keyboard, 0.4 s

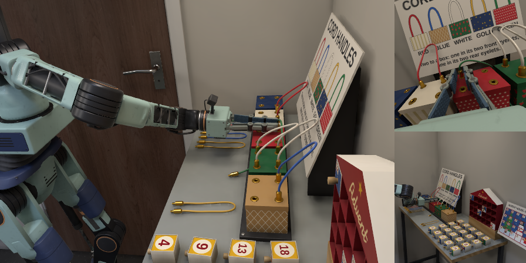R 163 476 937, 98 8 -18, -18 2 -98, 21. Base. Camera 584, -5 45 89, 99 11 0

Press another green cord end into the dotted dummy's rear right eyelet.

> a43 r12 w7 i2 e1 j16
